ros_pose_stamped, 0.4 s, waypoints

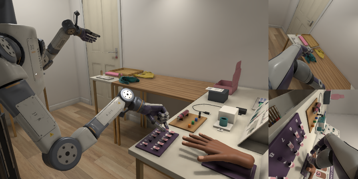R 631 -165 75, 40 -66 -64, 86 51 1, 1, tips 15 35 124, 16 58 125, 6 44 73, -10 40 64, -21 39 58. L 419 543 464, 94 10 -34, 13 -99 6, 96, tips 15 12 123, 21 -106 124, 4 -106 125, -13 -107 122, -28 -104 102. Base. Camera 318 -798 467, 25 92 -29, 96 -27 -2
right_pose: {position: {x: 0.6306, y: -0.1653, z: 0.0748}, orientation: {x: 0.448, y: 0.785, z: -0.206, w: 0.374}}
right_gripper: {position: 0.0006}
right_thumb: {thumb_x: 0.0150, thumb_y: 0.0352, thumb_z: 0.1242}
right_index: {index_x: 0.0160, index_y: 0.0581, index_z: 0.1253}
right_middle: {middle_x: 0.0061, middle_y: 0.0435, middle_z: 0.0727}
right_ring: {ring_x: -0.0098, ring_y: 0.0400, ring_z: 0.0644}
right_little: {little_x: -0.0209, little_y: 0.0392, little_z: 0.0583}
left_pose: {position: {x: 0.4185, y: 0.5428, z: 0.4639}, orientation: {x: -0.816, y: -0.069, z: -0.574, w: 0.011}}
left_gripper: {position: 0.0960}
left_thumb: {thumb_x: 0.0150, thumb_y: 0.0120, thumb_z: 0.1231}
left_index: {index_x: 0.0211, index_y: -0.1056, index_z: 0.1242}
left_middle: {middle_x: 0.0040, middle_y: -0.1062, middle_z: 0.1253}
left_ring: {ring_x: -0.0126, ring_y: -0.1069, ring_z: 0.1215}
left_little: {little_x: -0.0282, little_y: -0.1044, little_z: 0.1022}
base: {forward: 0.0000, left: 0.0000, turn_left: 0.000}

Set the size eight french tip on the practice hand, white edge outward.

right_pose: {position: {x: 0.7225, y: -0.1971, z: 0.0835}, orientation: {x: 0.539, y: 0.726, z: -0.249, w: 0.346}}
right_gripper: {position: 0.0002}
right_thumb: {thumb_x: 0.0151, thumb_y: 0.0370, thumb_z: 0.1237}
right_index: {index_x: 0.0161, index_y: 0.0570, index_z: 0.1246}
right_middle: {middle_x: 0.0061, middle_y: 0.0434, middle_z: 0.0725}
right_ring: {ring_x: -0.0099, ring_y: 0.0401, ring_z: 0.0649}
right_little: {little_x: -0.0205, little_y: 0.0392, little_z: 0.0583}
left_pose: {position: {x: 0.4185, y: 0.5430, z: 0.4637}, orientation: {x: -0.816, y: -0.068, z: -0.574, w: 0.011}}
